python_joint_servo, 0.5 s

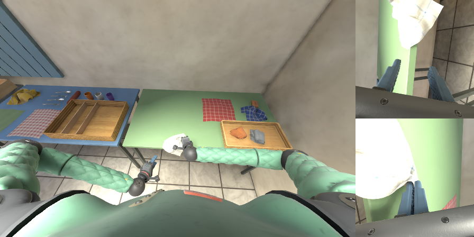R joints 33 40 -89 118 -19 -68 -5, 559 -38 858, 77 19 -61, 59 13 79, 2. L joints 45 51 -124 125 -49 -72 21, 404 157 845, 83 -31 -47, -44 15 -88, 50. Torso joints 916. Base. Head 0 52. Camera 135 2 1667, 61 0 -79, 0 -100 0
right.servo_j([0.575, 0.693, -1.548, 2.060, -0.336, -1.185, -0.085])
right.gripper.move(0.002)
left.servo_j([0.786, 0.894, -2.157, 2.189, -0.852, -1.263, 0.364])
left.gripper.move(0.050)
torso.move(0.916)
base.move(0.000, 0.000, 0.000)
head.move(0.001, 0.908)

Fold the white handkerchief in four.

right.servo_j([0.603, 0.663, -1.488, 2.030, -0.127, -1.302, -0.084])
right.gripper.move(0.000)
left.servo_j([0.786, 0.894, -2.157, 2.190, -0.852, -1.264, 0.364])
head.move(0.003, 0.908)
